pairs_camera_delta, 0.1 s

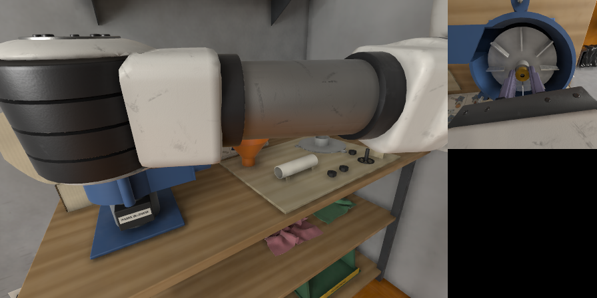R -249 24 503, 9 93 36, -80 28 -52, 26. Base. Camera 362, -9 -93 -36

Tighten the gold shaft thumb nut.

grip=+10 | base forward=+0 left=+0 turn_left=+0.0
